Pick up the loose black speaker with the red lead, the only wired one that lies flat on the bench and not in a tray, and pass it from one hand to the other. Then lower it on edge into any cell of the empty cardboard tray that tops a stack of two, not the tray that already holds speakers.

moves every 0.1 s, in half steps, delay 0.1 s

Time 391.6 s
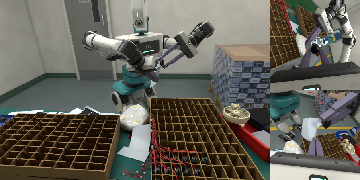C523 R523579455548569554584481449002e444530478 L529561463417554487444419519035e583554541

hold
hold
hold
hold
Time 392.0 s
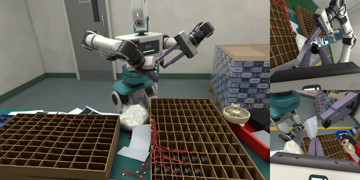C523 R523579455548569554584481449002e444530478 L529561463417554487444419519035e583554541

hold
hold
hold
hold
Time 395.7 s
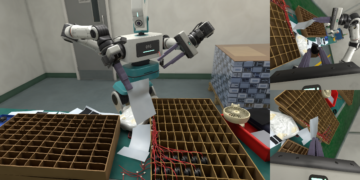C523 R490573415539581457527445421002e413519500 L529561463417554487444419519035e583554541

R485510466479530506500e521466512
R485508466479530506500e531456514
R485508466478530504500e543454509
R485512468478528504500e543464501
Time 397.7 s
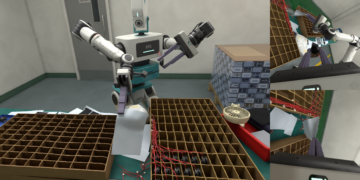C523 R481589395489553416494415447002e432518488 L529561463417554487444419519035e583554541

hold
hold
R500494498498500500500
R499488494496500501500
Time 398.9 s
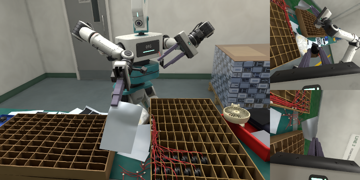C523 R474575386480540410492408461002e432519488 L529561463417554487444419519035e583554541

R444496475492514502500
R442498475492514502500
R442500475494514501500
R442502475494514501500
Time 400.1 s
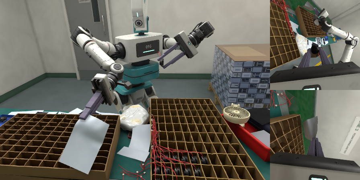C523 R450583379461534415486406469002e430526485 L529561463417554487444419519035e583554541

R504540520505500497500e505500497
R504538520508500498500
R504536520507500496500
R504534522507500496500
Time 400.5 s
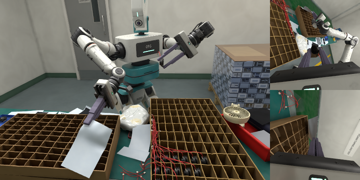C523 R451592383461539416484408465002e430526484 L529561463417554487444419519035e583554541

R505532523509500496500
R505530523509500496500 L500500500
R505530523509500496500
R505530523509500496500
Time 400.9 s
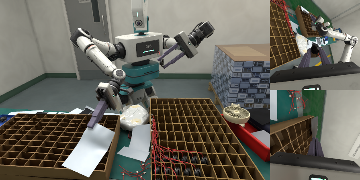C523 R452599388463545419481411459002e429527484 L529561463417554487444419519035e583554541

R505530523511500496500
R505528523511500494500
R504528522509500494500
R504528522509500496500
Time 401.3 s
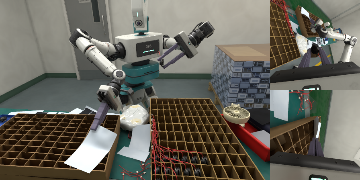C523 R453605393465552422478415453002e427528484 L528561463417554487444419519035e583554541

R504524520507500496500
R503518516505500497500
R502512510506500499500
R501508506
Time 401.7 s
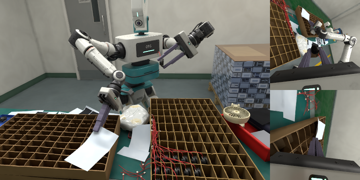C523 R454609397466557425476418448002e427528484 L528561463417554487444419519035e583554541

hold
hold
hold
R500500500500500500513
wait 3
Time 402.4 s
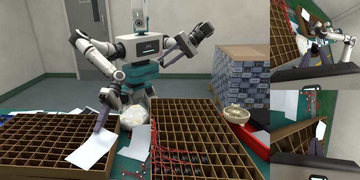C523 R454610397466557425476418448009e427528484 L528561463417554487444419519035e583554541

hold
hold
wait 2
R500498502
R503496505
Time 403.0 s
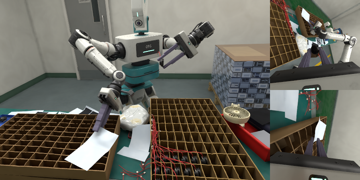C523 R454609397466557425476418448015e427528484 L528561463417554487444419519035e583554541

R504492509
R507486515
R509482523
R510478529
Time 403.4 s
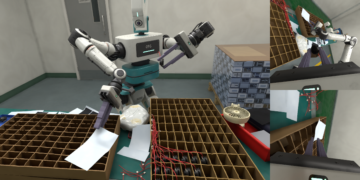C523 R455607401466557425476418448015e426527486 L529561463417554487444419519035e583554541

R504470530498498500500
R496462529496494501500
R491456526496490501500
R489456525494490501500
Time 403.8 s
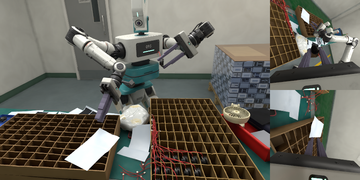C523 R455599407469555423479417449015e419524491 L528561463417554487444419519035e583554541

R488464521495492503500
R492476512496494503500
R495488505
R498496502
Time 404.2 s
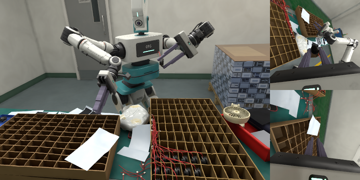C523 R453593410473553420482415450015e412525496 L528561463417554487444419519035e583554541

R500500500500500500500
R500500500
hold
hold
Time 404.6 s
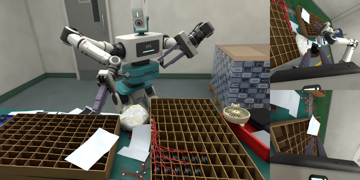C523 R453593410473553420482415450015e412525497 L528561463417554487444419519035e583554541

hold
R496498499500502498500
R489496498500504498500
R482494500499506496500
R475492499500508492500
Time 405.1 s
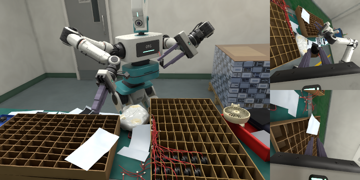C523 R451592410471553420480415451015e410525498 L529561463417554487444419519035e583554541

R469492498500510490500e481504516
R463492500500514488500e481502518
R461492500499516486500e477508519
R458494503501516484500e474512522
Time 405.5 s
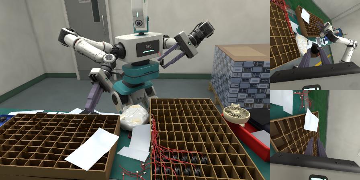C523 R443590410469556423467418454015e406527501 L529561463417554487444419519035e583554541

R456498503500518482500
R458500505500518480500
R462504506501518477500e472526520
R469506507503518475500e470530521
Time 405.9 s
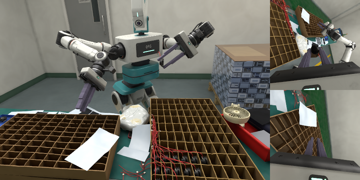C523 R435590411469561427449425459015e399531507 L529561463417554487444419519035e583554541

R475512505503516473500e473534518
R483516506502516471500e477536515
R493518506504514471500e480540510
R503520504504512471500e483542506
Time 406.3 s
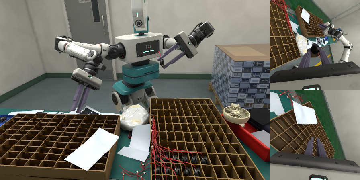C523 R431593412475569432429439464015e394539510 L529561463417554487444419519035e583554541

R513520501504510471500e484544503
R523518501506508468500e489546498
R530514498506506470500e493542495
R540512496504504471500e500536490
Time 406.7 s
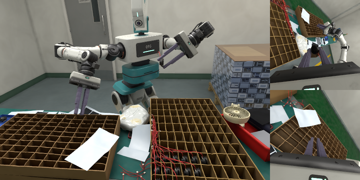C523 R435597412488576436415459467015e391548510 L528561463417554487444419519035e583554541

R546508496504502473500e500534490
R550502496505500474500e501534487
R554496495503498477500e507524484
R554494495501498477500e507520482
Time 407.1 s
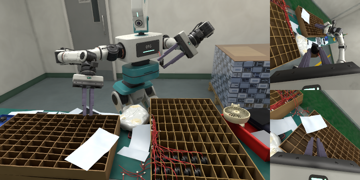C523 R446598411503579438408478466015e392555507 L528561463417554487444419519035e583554541

R552490495502496479500e509516484
R550486496502496481500e510512481
R548486496503496485500e511512483
R544484497501496485500
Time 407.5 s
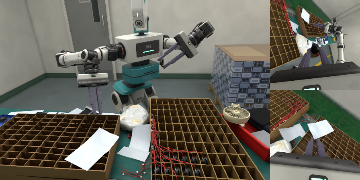C523 R457595410516578440407491464015e395558503 L529561463417554487444419519035e583554541

R538484498500496488500
R532484497500496490500
R526486497501496494500
R520488498501498496500
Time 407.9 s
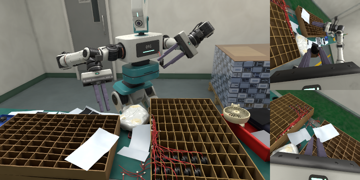C523 R464592410524577441408498461015e397560500 L528561463417554487444419519035e583554541

R513492501499498496500
R506496501
hold
hold
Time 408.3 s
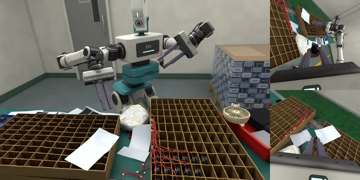C523 R466591410525576441408500460015e397560500 L528561463417554487444419519035e583554541

hold
R506506499504502501500
R514512497506504501500
R527522492511508502500
R534532489517512505497
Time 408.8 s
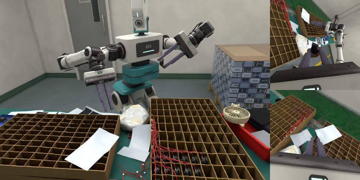C523 R468593409524579443407501462015e401562495 L529561463417554487444419519035e583554541

R546542486522514508500
R550546485522514508500
R547548482522514508500
R541550479520514506500
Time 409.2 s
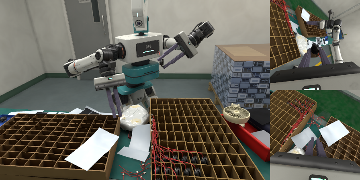C523 R478602406515588455404502472012e418568482 L528561463417554487444419519035e583554541

R532552475518512507500
R523552471515510505500
R518552470513510503500
R515552472511508504500
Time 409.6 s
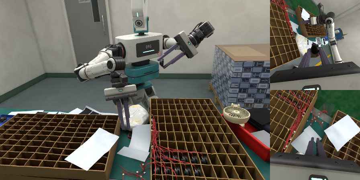C523 R484613400508594467402501481012e433571475 L529561463417554487444419519035e583554541

R508552478507504503500
R503550483502502502500
R500550488500502500500
R500546490
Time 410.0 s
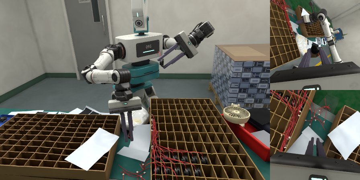C523 R486625396505596472401500484012e439574474 L528561463417554487444419519035e583554541

R501540494
R499532494
R499526496
R500520498
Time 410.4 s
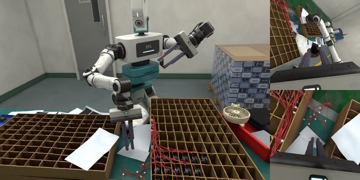C523 R486633395505596472401500484012e439577474 L529561463417554487444419519035e583554541

R500512498
hold
R500502500
hold
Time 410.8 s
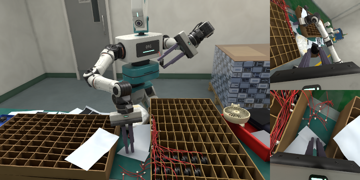C523 R486635394505596471401500484012e439577475 L528561463417554487444419519035e583554541

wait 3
R500502500
hold
R500502498
R500502500500504500500
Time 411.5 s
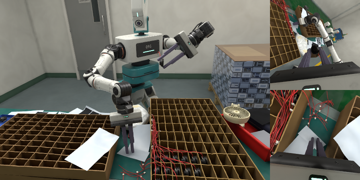C523 R486636394505596471401500484012e439578475 L528561463417554487444419519035e583554541

R502500500500508500500
R504502501500514502500
R504502501500518500500
R507502503500520500500
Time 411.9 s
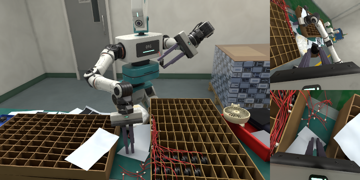C523 R486636394502596471400500492012e441578474 L528561463417554487444419519035e583554541

R507504503500520500500
R507504503500522500500
R506504501498524500500
R509506502500526500500
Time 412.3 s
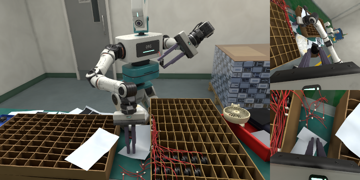C523 R487637395498596471400500509012e444578474 L528561463417554487444419519035e583554541

R509508504500528500500
R509508504500528500500
R509508506502528500500
R509510506502528500500
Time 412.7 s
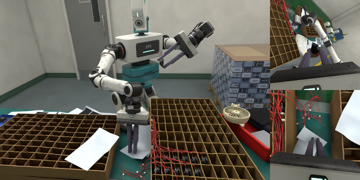C523 R489637395491595471404500529012e449578473 L528561463417554487444419519035e583554541

R512510508500528500500
R512510508500528500500
R512510508502526500500
R512508508502526500500
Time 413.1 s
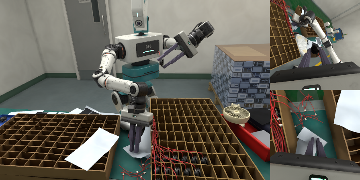C523 R491637396486595474413500549012e454578472 L528561463417554487444419519035e583554541

R512508508502526500500
R509510506502524500500
R508510507502524500500
R509510506500522500500
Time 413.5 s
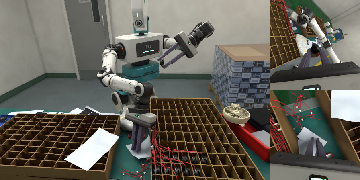C523 R492637397481596477424500565012e460577472 L528561463417554487444419519035e583554541

R509508506500520500500
R509510506502518500500
R507510505502516500500
R507510505502510500500
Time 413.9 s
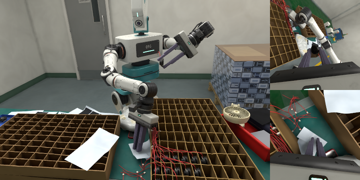C523 R494637398477595480435500576012e465576472 L528561463417554487444419519035e583554541

hold
hold
hold
R503510504502496498500
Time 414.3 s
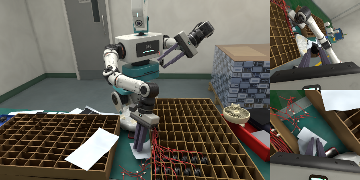C523 R494637399476595481437500578012e466576472 L528561463417554487444419519035e583554541

R498508502502490498500
R495508503504484497500
R491508504504480499500
R486508503502478500500
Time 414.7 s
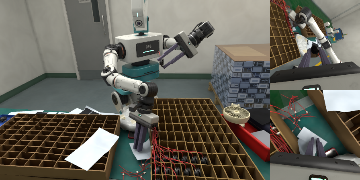C523 R494637399480596480431501572012e461577472 L529561463417554487444419519035e583554541

R484508503502476500500
R482506504502476502500
R482506504500474502500
R482506504500474500500
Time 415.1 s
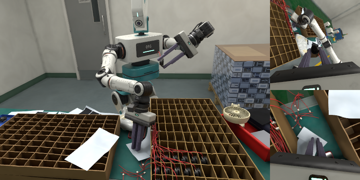C523 R491637399483596477420500560012e453578472 L529561463417554487444419519035e583554541

R482506504502474500500
R484506503502476502500
R486506503502478502500
R486506503500480500500
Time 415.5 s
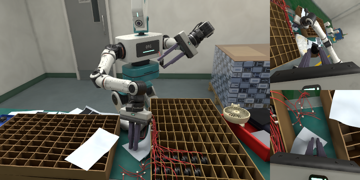C523 R489637400488596474410500544012e446579473 L529561463417554487444419519035e583554541

R486506503500482500500
R490506502502488502500
R494506499502494502500
hold
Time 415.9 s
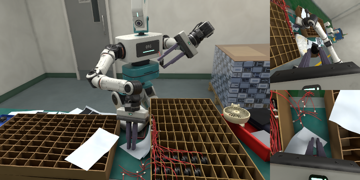C523 R487637400491596473406501534012e443579474 L529561463417554487444419519035e583554541

hold
R496504501
R496500501
R498494498500498500500
R501490496500494500497
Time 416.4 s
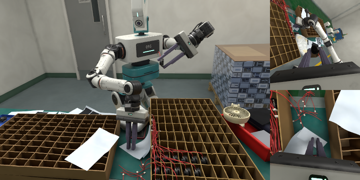C523 R487636400491596473406500534012e443579474 L528561463417554487444419519035e583554541

R505488493500486500500
R506490491498478500500
R507492486498470500500
R511496483498466498500
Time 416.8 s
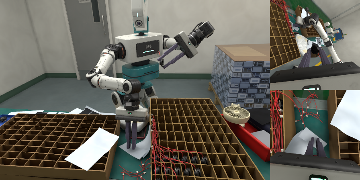C523 R488634399494596472402500521007e442578474 L528561463417554487444419519035e583554541

R511498483498466498500
R509500486500464500500
R509498484500464500500
R511498483498464500497
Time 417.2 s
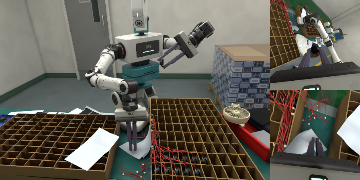C523 R490634395502596471400500495007e442577474 L528561463417554487444419519035e583554541

R511500483498464498500
R511500485498464498507
R511498485498464500500
R511498485498464500500
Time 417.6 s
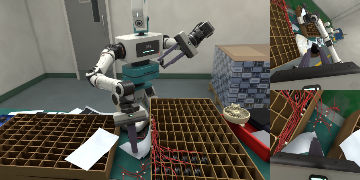C523 R492634392510595471405501468000e444576473 L528561463417554487444419519035e583554541

R511500485498464498497
R509500486498466500500
R509500486498466500500
R510500488498466500500
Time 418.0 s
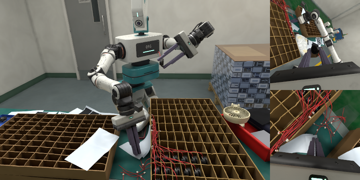C523 R494633389518595474417500444004e448575472 L528561463417554487444419519035e583554541

R508504488500470500500
R506508491500476500500
R505510493498484500500
R503512493498490500500
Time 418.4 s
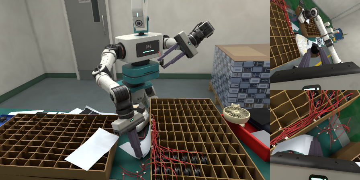C523 R496635386523595478431500428000e454573471 L529561463417554487444419519035e583554541

R503512495
R502508498500498500500
hold
hold
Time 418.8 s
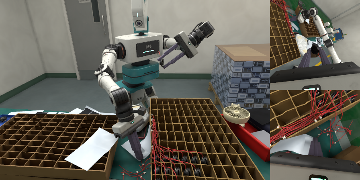C523 R496636386524595478433500425000e456573471 L528561463417554487444419519035e583554541

hold
hold
R502502500
R504500499
hold
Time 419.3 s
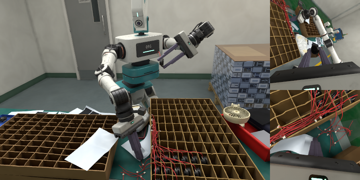C523 R497636386524595478433500426000e457573471 L528561463417554487444419519035e583554541

hold
R500502498500506498500
R501504496500512498500
R499506494500518500500
